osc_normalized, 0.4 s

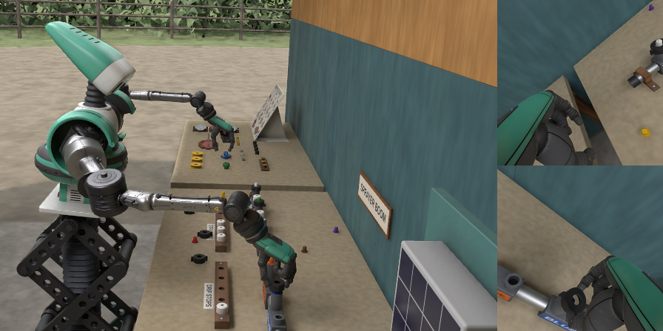R 569 -587 973, 0 1 -100, 100 -5 0, 18, tips 15 24 124, 16 69 125, 6 45 63, -10 43 56, -22 42 51. L 448 447 1029, 1 0 -100, -100 1 -1, 23, tips 15 -20 124, 15 -73 125, 7 -43 74, -10 -40 66, -21 -39 60. Base. Camera 408 -1854 1632, 6 96 -28, 100 -5 4

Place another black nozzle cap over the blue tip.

[0.000, 0.000, -0.056, 0.000, 0.000, 0.000, 0.93, 0.000, 0.000, 0.000, 0.000, 0.000, 0.000, 0.000, 0.000, 0.000, 0.000, 0.000, 0.000, 0.000, 0.000, 0.000, 0.000, 0.000, 0.000, 0.000, 0.000, 0.000, 0.52, 0.000, 0.000, 0.000, 0.000, 0.000, 0.000, 0.000, 0.000, 0.000, 0.000, 0.000, 0.000, 0.000, 0.000, 0.000, 0.000, 0.000, 0.000]
